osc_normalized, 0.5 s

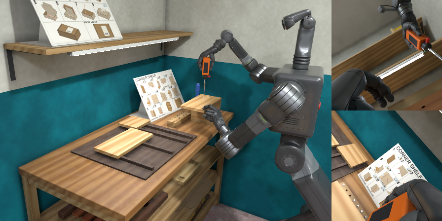R 531 -337 356, 1 -1 -100, 95 31 1, 36, tips 15 21 124, 21 72 126, 4 73 125, -13 69 121, -28 69 109. L 455 -172 140, 97 -22 2, 2 -1 -100, 26, tips 15 -26 124, 24 -67 125, 6 -67 125, -10 -41 66, -21 -39 60. Base. Camera -50 1296 689, 43 -84 -34, -88 -47 3

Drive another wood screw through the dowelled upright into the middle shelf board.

[-0.005, -0.002, -0.059, 0.000, 0.000, 0.000, 0.55, 0.000, 0.000, 0.000, 0.000, 0.000, 0.000, 0.000, 0.000, 0.000, 0.000, 0.000, 0.000, 0.000, 0.000, 0.000, 0.000, 0.000, 0.000, 0.000, 0.000, 0.000, 0.46, 0.000, 0.000, 0.000, 0.000, 0.000, 0.000, 0.000, 0.000, 0.000, 0.000, 0.000, 0.000, 0.000, 0.000, 0.000, 0.000, 0.000, 0.000]
